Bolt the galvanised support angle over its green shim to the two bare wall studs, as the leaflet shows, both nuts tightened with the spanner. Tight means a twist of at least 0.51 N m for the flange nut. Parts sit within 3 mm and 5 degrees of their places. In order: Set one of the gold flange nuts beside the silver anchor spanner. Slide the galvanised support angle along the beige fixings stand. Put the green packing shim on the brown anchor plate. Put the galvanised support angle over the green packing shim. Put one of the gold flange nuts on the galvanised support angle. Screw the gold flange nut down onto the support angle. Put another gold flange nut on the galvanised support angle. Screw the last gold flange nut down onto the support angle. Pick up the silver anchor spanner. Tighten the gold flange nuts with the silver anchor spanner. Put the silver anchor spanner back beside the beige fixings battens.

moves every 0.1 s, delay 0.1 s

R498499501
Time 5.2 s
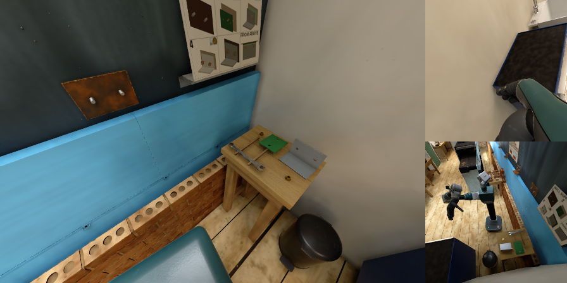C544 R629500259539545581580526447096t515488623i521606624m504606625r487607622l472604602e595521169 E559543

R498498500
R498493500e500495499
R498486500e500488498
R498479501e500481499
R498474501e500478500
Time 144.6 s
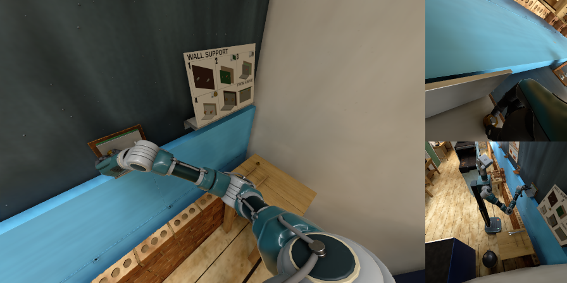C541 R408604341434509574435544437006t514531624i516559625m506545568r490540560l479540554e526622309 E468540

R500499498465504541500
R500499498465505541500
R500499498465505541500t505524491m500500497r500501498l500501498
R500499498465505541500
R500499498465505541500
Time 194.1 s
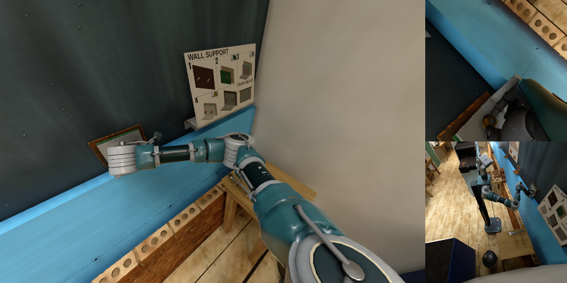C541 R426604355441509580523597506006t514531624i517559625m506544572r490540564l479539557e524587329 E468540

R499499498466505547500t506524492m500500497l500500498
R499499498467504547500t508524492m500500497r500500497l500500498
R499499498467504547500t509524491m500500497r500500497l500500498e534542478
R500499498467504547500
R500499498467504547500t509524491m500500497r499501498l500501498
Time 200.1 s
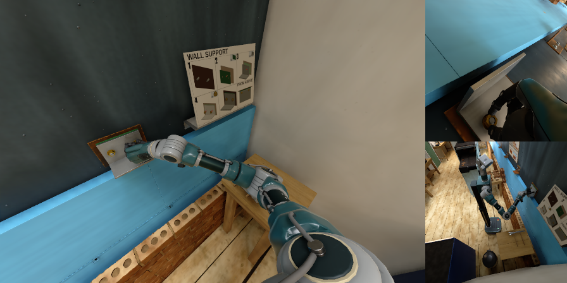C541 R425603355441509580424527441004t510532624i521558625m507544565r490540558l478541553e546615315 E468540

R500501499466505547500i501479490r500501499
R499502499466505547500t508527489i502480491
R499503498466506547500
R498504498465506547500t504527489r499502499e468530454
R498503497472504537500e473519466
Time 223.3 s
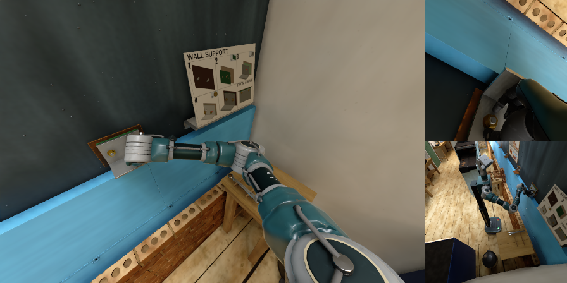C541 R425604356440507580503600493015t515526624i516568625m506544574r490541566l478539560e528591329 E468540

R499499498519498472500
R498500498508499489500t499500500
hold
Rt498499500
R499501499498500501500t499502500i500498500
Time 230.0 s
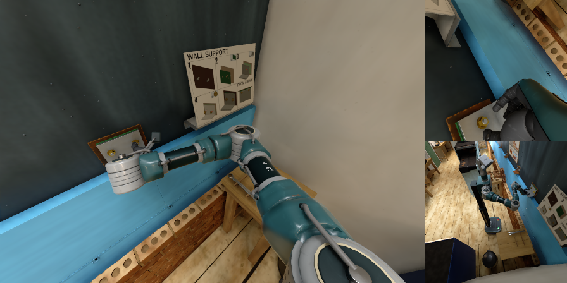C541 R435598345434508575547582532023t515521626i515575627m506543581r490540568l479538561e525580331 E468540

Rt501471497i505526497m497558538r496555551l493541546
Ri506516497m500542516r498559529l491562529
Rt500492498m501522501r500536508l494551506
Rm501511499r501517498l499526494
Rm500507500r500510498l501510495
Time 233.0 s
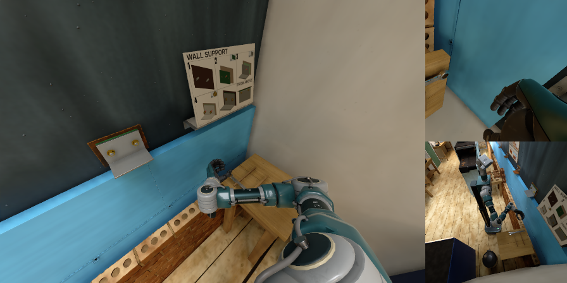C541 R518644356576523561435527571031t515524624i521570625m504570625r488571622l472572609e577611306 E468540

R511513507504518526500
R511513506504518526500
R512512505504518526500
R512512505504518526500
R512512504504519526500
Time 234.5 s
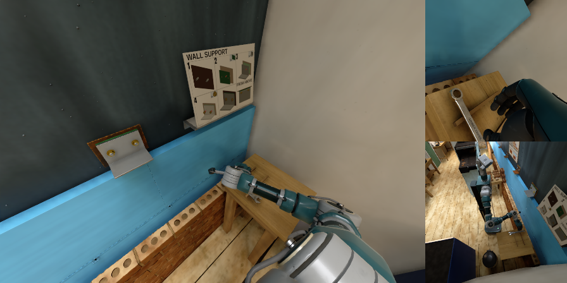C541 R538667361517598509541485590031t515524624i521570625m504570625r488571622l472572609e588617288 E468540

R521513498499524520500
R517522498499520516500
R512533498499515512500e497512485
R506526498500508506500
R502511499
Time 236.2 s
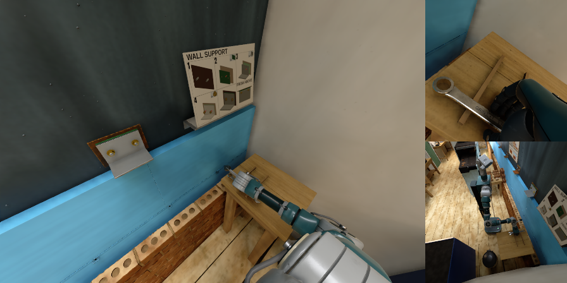C541 R545688361490599506571503570031t515524624i521570625m504570625r488571622l472572609e586626277 E468540

R500497499
R500494499
R500494499
hold
hold
R499499499
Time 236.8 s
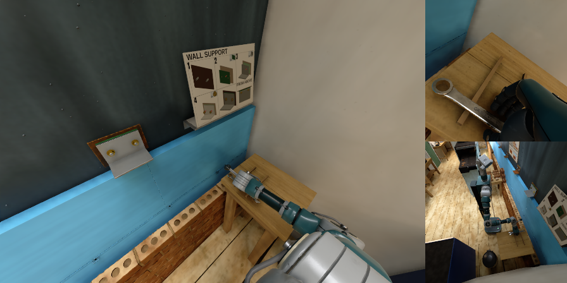C541 R545687361490599506571503570031t515524624i521570625m504570625r488571622l472572609e586625277 E468540

hold
hold
hold
R499499500
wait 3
Rt500504500i500496500m500495500r500495500l500495500
R500500499t500509500m500490500
Ri500496500m500495500r500495500l500495500
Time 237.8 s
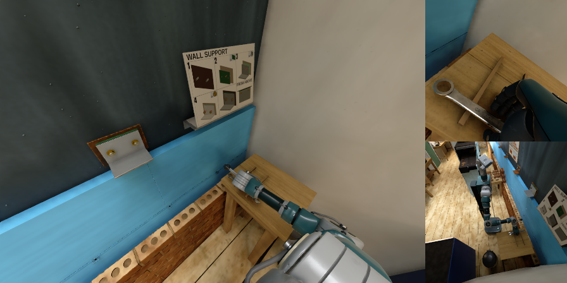C541 R545687361490599506571503570030t515524624i521569625m504569625r488570622l472571609e586626278 E468540

Rt500503500i500496500m500495500r500495500l500494500
Rt500496500i500496500r500495500
Ri500496500m500499500
Rt501514496i499494498m500497498r500496500l500497500
Rt503532489i499487495m500493497r500499500l501500500
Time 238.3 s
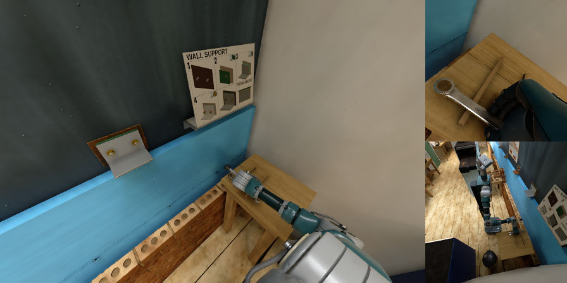C541 R545687361490599506571503570020t515527624i521562625m504562625r488561622l472563609e586626278 E468540

Rt505541480i499481491m500490495r500498500l500498500
Rt504537481i499479491r501493497l500499500
R499498499t504534483m501488495l500497500
R499496499t503531485
R499493499t501528487i502481493m501489496r500496499
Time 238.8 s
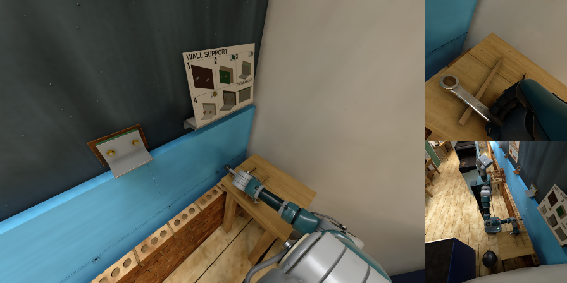C541 R545687361490599506571503570013t517535623i518564625m503561625r488559621l472560609e586626278 E468540

R500491499t499525490i503484495m501492497r500499500
R500492498t498522491i502486495m500493497
R500495498t497519493i500488496m500493497
R500497499t497516494i499490497m500494497
R500498499t497514496i500491498m501495498r500499500
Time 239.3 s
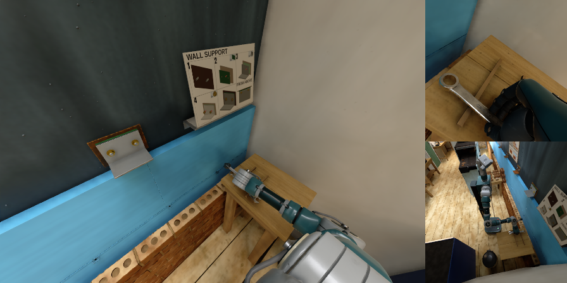C541 R545684361490599506571503570014t517533624i521563625m504561625r488559621l473559609e587625278 E468540

Rt497513496i500490497
R499493498t497515495i500489497
R499481499r500497499e506492504
R490471497504499500500t499517494i499492497e507492504
R475466493510496500500
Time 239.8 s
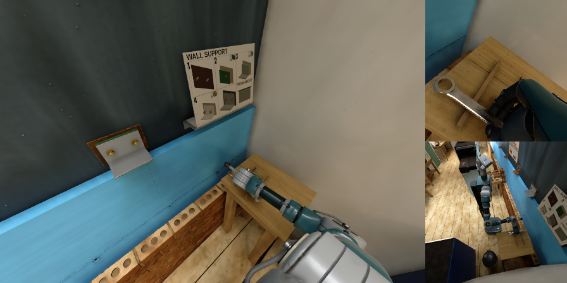C541 R545680361490599506571503570015t514531624i521562625m505561625r487560622l473559609e588623279 E468540

R459464488515494500500
R448461486519492501500i500491497
R444460485521492502500
R445459484521492502500e484512499
R447457484520492503500e483511502
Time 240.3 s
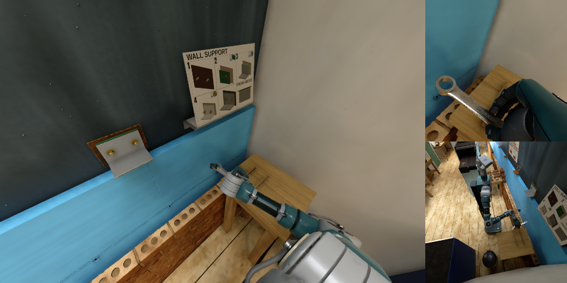C541 R522660357486593534563482576015t515532624i521562625m505561625r487560622l473559609e582628277 E468540

R449456483519492504500e480512504
R450456482518492505500e477514504
R451454481518493505500e473513505
R453453480517494506500e470512506
R454452480515495507500e467512507
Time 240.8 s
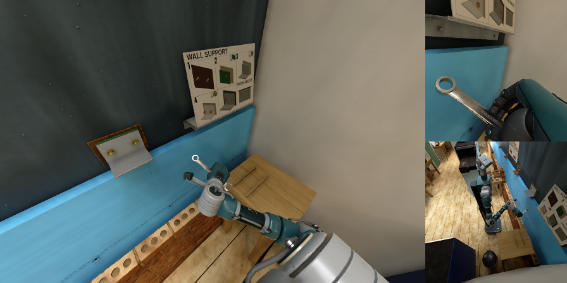C541 R498639350475578558555463574015t514532624i521562625m505561625r487560622l473559609e573634279 E468540

R455452480514495508500e463511508
R455451479514495508500e460510508
R456451478514495509500e457509508
R456452479513496510500t501517495i500492498r501496498e454506509
R455453479512496511500e451503509
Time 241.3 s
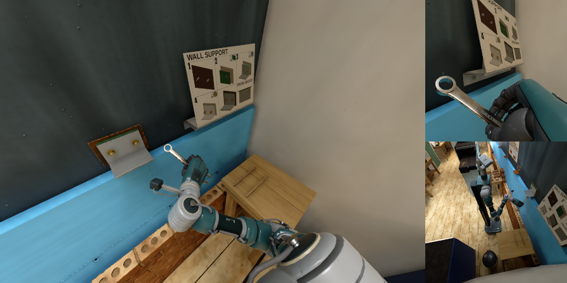C541 R475614341461557572555452568015t514532624i521562625m505561625r487560622l473559609e552640283 E468540

R453454480512495512500e449500507
R451456480512495513500t500517494r500498499e449497506
R449459481511495513500e450494506
R446461482511494514500e451490505
R444465484511493515500e454488504
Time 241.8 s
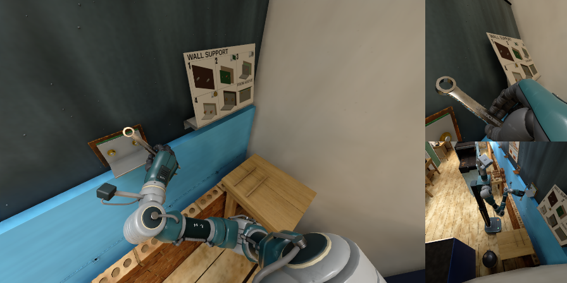C541 R450590332446531578561451562015t515532624i521562625m505561625r488559621l473559609e526639287 E468540

R441469486511492516500e456486503
R439472488511491516500e458483504
R439476490510491516500e461474516
R441480492509492515500e464463528
R452488501506494512500e472462530
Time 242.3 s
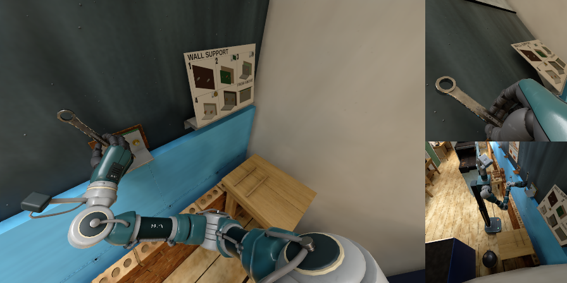C541 R420574325432500573566457562015t515532624i521562625m505561625r488559621l473559609e503631290 E468540

R468496512503497506500e484469525
R481503520e493476521
R486505523e496479519
R489504518e497484514
R494501508
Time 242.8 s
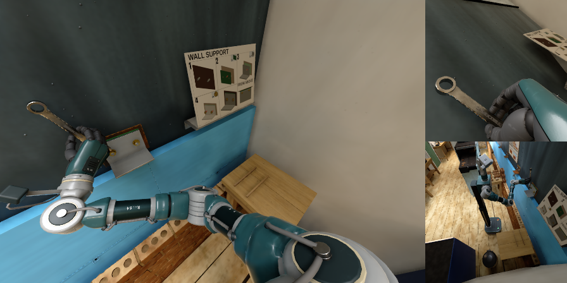C541 R402572332429488569567460562015t515532624i521562625m505561625r488559621l473559609e494614303 E468540

hold
R501499498
hold
hold
hold
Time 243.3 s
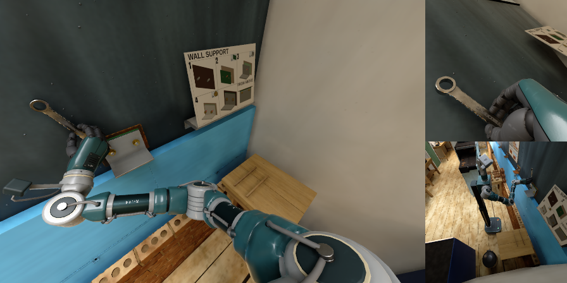C541 R401572334429488569567460563015t515532624i521562625m505561625r488559621l473559609e494613303 E468540

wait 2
R502501499499499504500
R504503499497498506500
R504504499
R503504500499500502500t499517494m500494497r500499500
R502505501
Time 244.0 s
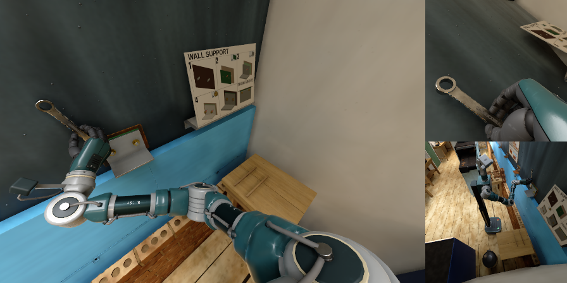C541 R403573334428486568568466565015t515532624i521562625m505561625r488559621l473559609e495615303 E468540

R502505501
R503505501
R503506501
R503506501
R503505500
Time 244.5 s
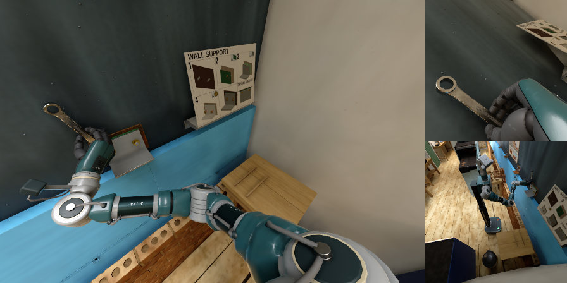C541 R404576335429486569569466565015t515532624i521562625m504561625r487560622l473559609e497616303 E468540

R502503500
hold
hold
hold
R501501499
R502503500499500499500
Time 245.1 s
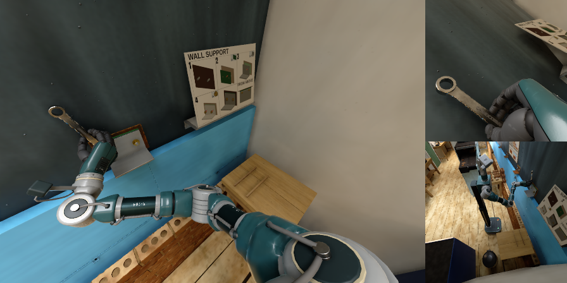C541 R404578336429486569569466565015t515532624i521562625m504561625r487560622l473559609e498617303 E468540

R503503500498500500500
R504500501497500502500
R505498502496500504500
R506498504495500506500e501499501
R509498507494500508500
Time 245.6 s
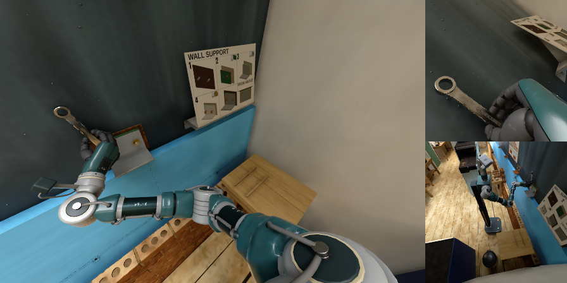C541 R406578337429487569569472566015t515531624i521561625m504560625r487560622l473559609e499618302 E468540

R511497509493500509500t501518494i500493498m500496498r500498499
R512498510492500509500
R512499510492500509500
R513500510492501509500
R513500510491501509500
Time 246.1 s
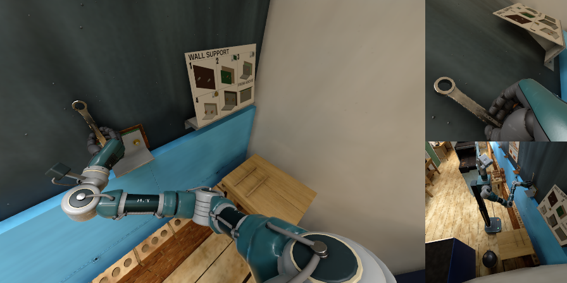C541 R410578341430485570572491569015t515530624i521560625m504560624r487559621l473559609e500619302 E468540

R514501510491501510500
R514502510492501509500t500520493i499495498m500497499
R511502508495501506500
Rm500498500
R505501504i500496499m500499500
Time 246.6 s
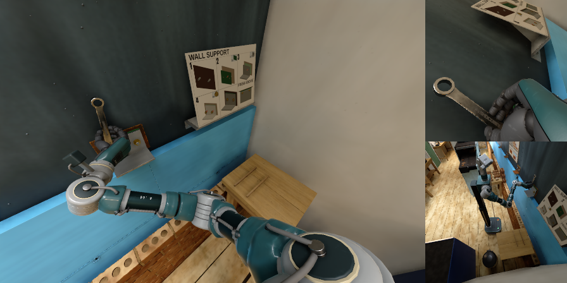C540 R414578345432485572572509569015t515529624i521559624m504559624r487558621l473559609e500622300 E468540

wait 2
R503500501501501499500e501497504
R500499499501501498500
R498499497502501497500
R497498496502500497500i500495498m500498499
R498497496502500498500i500494498m500497499
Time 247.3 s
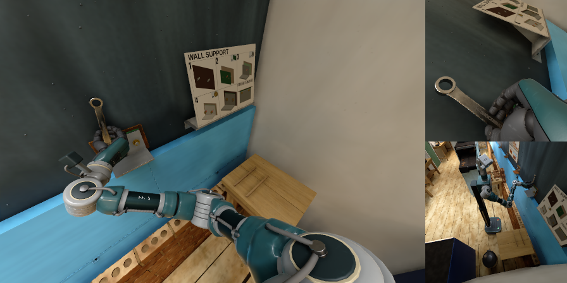C541 R413578343433485572573506569015t515531624i521561625m504560625r487559621l473559609e499621300 E468540

R499495497t500518494i500492497
Rr501498499
R500496498
hold
hold
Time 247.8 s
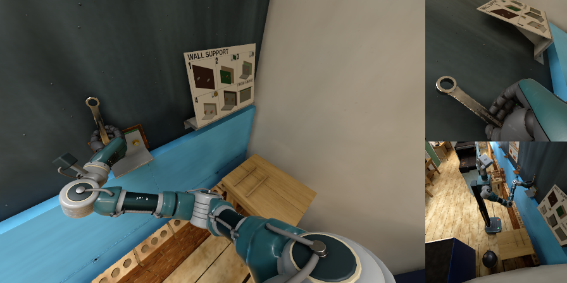C541 R412577342433485572573505569015t514532624i521562625m504561625r488559621l473559609e498620300 E468540

hold
hold
R500493498
R499486497
R499481497501500499500
R501482499502500498500
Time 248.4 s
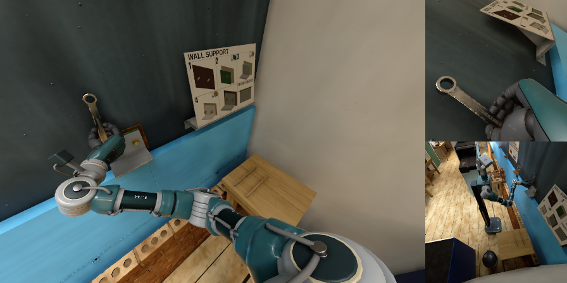C541 R412573342432485572573504569015t514532623i521562625m504561625r488560621l473559609e496618300 E468540

R507486503506500493500e508493513
R512491507509500489500e519495519
R516495509511500486500e527496521
R517497510512500485500t502517495m500495498
R514503511510500488500
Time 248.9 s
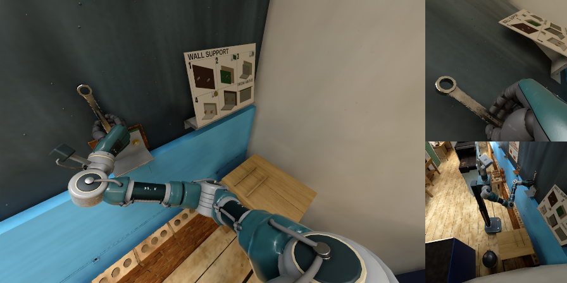C541 R417569346430488570571480568015t515532624i521562625m504561625r488560621l473559609e505616308 E468540

R509508511506500493500
R503508506503500497500
hold
hold
R500499498500500500500
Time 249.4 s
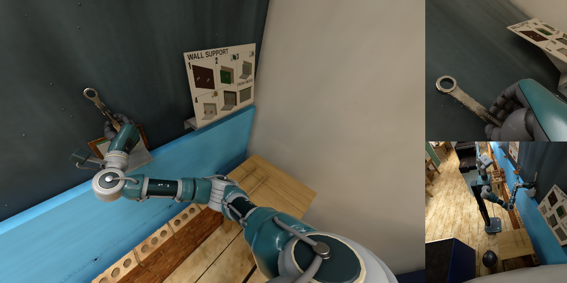C541 R420571349429488569569471566015t515532624i521562625m503561625r488559621l473559609e511617310 E468540

hold
R501500499
R500502500
R501504500
R501505500
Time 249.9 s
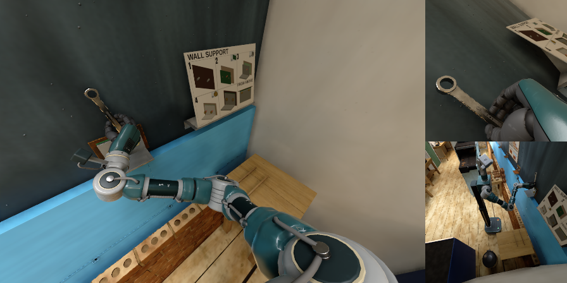C541 R420572350429488569569471566015t515532624i521562625m503561625r488559621l473559609e511617310 E468540

R502504500
R502505500
R502505500
R502506500
R502507501
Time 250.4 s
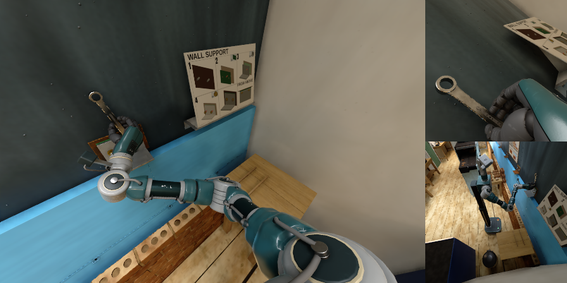C541 R421574351429488569569471566015t516532624i521562625m503561625r488559621l473559609e513618310 E468540

R502508502e505500502
R502507502
hold
Rt499517494i499492498m501495498r500498499
hold
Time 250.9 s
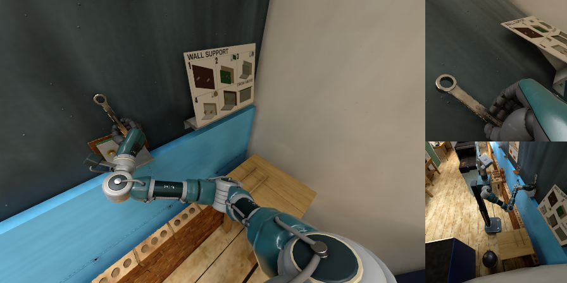C541 R422577351429488569569471566015t517532624i521562625m503561625r488559621l473559609e515618310 E468540

hold
R499499498
R499499498501500499500
R498499497501500498500
R498498497501500498500
R498498497
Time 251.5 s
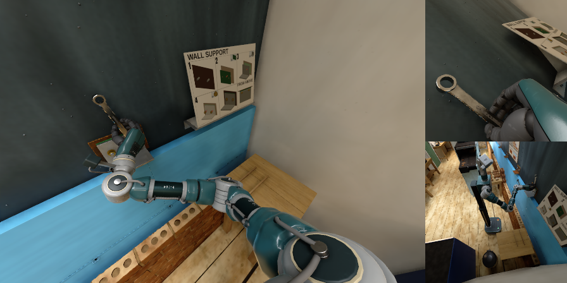C541 R421577351429489569569470566015t516532624i521562625m504561625r488560621l473559609e514618310 E468540

R499499498t498517494
R500501498
R501502498
hold
hold
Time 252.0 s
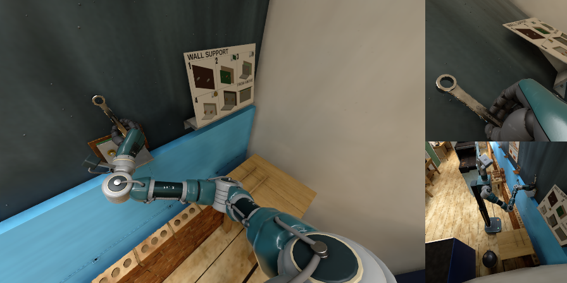C541 R421577351429489569569469566015t516532624i521562625m504561625r488560621l473559609e514618310 E468540

hold
R500503500499501499500
R501504501
R502503501498500501500
R503500501497500503500
R505498502496500504500
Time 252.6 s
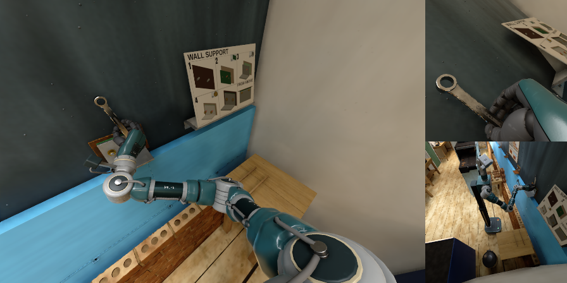C541 R422579352429490570569470566015t515532624i521562625m504561625r488560621l473559609e515619310 E468540

R506497503495500505500
R509498506494500507500
R511498508492500509500r500499500e502501499
R512498509492500510500e502501499
R512499510491500510500e501502499
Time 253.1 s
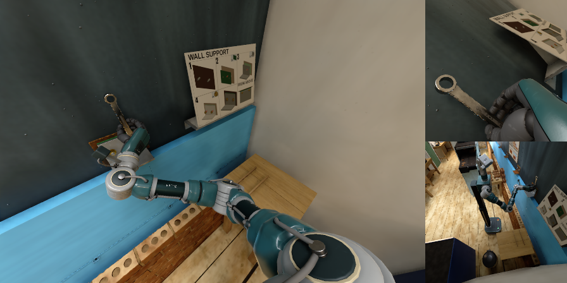C541 R425578355430490571571485568015t515531624i521561625m504560625r488559621l473559609e516620309 E468540

R512500510491501510500e501503498
R513501510491501510500t499519494i500494498m500497499
R513502510492501510500
R513503511492501509500
R510503509495501506500i500496499
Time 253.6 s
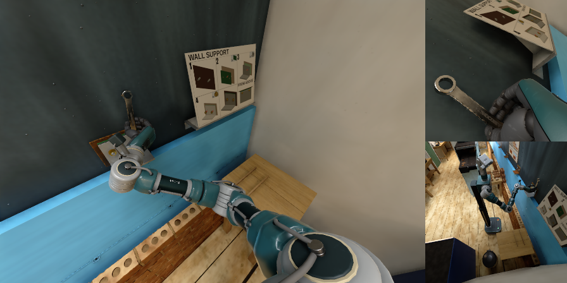C540 R431579359432488572572510569015t515530624i521560625m504559624r488559621l473559609e516622308 E468540

hold
hold
hold
R502500501500501499500t499521493
R500499499501501498500
R498499497502501497500
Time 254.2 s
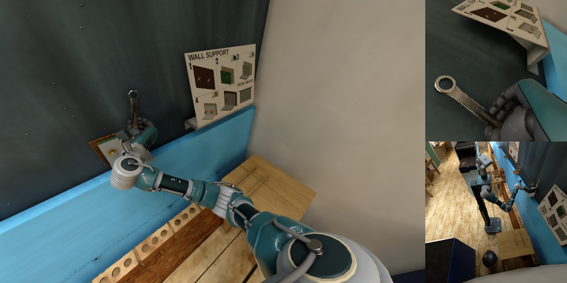C540 R431579360432488573571515569015t515530624i521560625m504559625r488559621l473559609e516623307 E468540

R497498496503501497500
R497497497i500494498
R499495498t499518494i500493498
Ri500492497m501495498
hold
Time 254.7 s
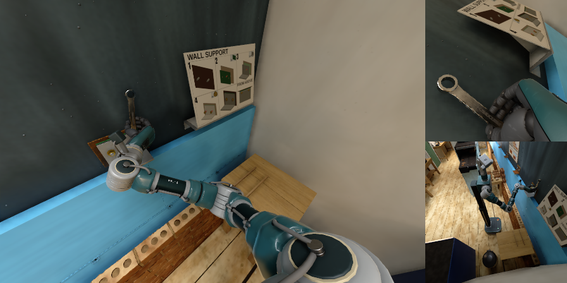C541 R430578359433489573572511568015t513532624i521562625m504561625r488560621l473559609e514622306 E468540

R500497498
hold
R499497498
R499493497t502518494i500492498m500495498e499495505
R499487497
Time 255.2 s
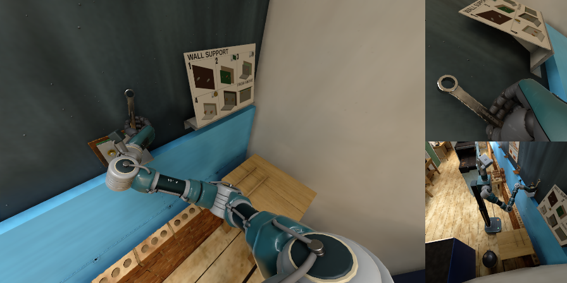C541 R430577359433488573572511568015t514532624i521562625m504561625r488560621l473559609e514621307 E468540

R500482495501499499500
R504482492500499499500
R518487483498499498500
R534497476494497495500e522507501
R547512484487493489500e540509503
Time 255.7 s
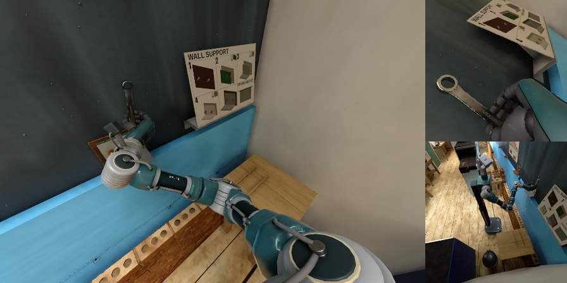C541 R435570354431491572572510569015t514532624i521563625m504561625r488560621l473559609e514620308 E468540

R553524497481490484500e551506505
R554533505479488481500e557503504
R552536505479487479500e560500502
R549540503481487479500e561497499
R546543501483487479500e562495494
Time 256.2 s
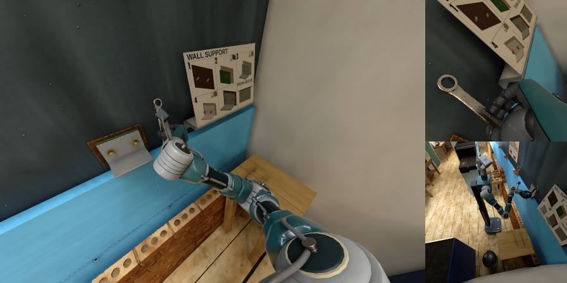C541 R463589353423539551560515579015t514532624i521563625m504562625r488560621l473559609e544622309 E468540

R543547499485488479500t503517495r500497499e562494489
R540549498488489480500e559491485
R536553497491491482500e555490482
R534555496493492482500e550489480
R533556495494494483500e544488480
